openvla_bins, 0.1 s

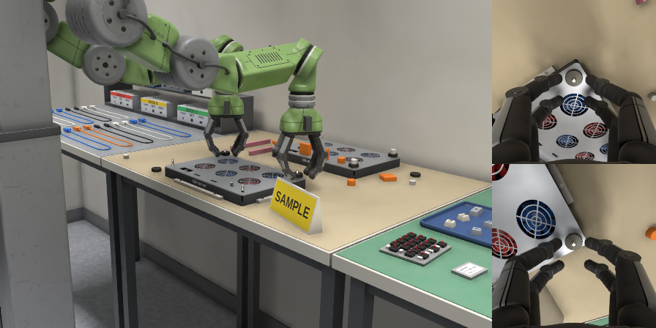R 124 18 1232, 0 97 24, 98 -5 22, 31, tips 19 -24 147, 18 23 147, -18 23 146, -18 -23 146. L -53 -37 1427, -1 97 24, 99 -2 12, 31, tips 18 23 147, 18 -24 147, -18 -23 147, -18 23 146. Base. Camera 382, 1 -97 -26

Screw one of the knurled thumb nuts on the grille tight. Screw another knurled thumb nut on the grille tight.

131 128 130 128 86 117 62 128 128 128 128 128 128 128 128 128 128 128 128 131 128 129 127 86 116 63 128 128 128 128 128 128 128 128 128 128 128 128 128 128 128
